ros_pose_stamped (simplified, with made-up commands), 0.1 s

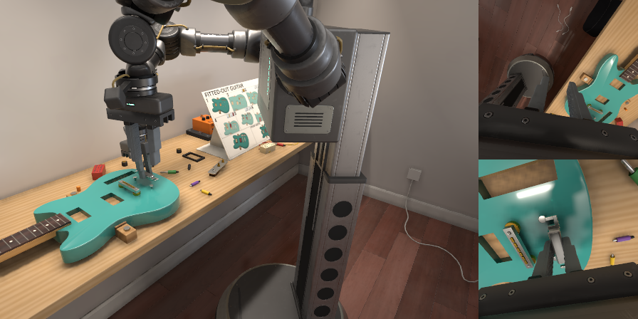R 502 -9 83, -9 8 -99, -64 -77 0, 17. L 400 351 309, 0 0 -100, 92 -38 0, 31. Base. Camera 255 898 560, -5 -90 -43, -100 5 3
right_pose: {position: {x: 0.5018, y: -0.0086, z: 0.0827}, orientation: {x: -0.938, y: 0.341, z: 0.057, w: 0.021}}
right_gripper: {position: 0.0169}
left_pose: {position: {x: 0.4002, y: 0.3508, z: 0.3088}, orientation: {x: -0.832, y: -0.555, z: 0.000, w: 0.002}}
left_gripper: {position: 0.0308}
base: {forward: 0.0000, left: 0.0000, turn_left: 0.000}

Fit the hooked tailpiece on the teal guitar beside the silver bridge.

right_pose: {position: {x: 0.5025, y: -0.0098, z: 0.0745}, orientation: {x: -0.938, y: 0.342, z: 0.057, w: 0.021}}
right_gripper: {position: 0.0088}
left_pose: {position: {x: 0.4002, y: 0.3505, z: 0.3089}, orientation: {x: -0.832, y: -0.555, z: 0.000, w: 0.002}}
base: {forward: 0.0003, left: 0.0000, turn_left: 0.000}
